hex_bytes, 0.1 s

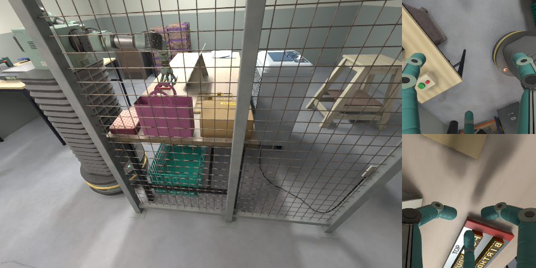R -275 519 1270, 0 100 0, -97 0 25, 42, tips 0 -29 133, 25 14 133, -25 14 133. L -1179 309 1585, 0 100 0, 99 0 -17, 142, tips 0 82 147, 71 -41 147, -71 -41 147. Base. Camera 579, -3 63 78, 100 5 0

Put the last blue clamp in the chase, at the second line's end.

92874881280E80D80FB40800800800800800800800800800800800800800800800000800800800800800800800800800800800800
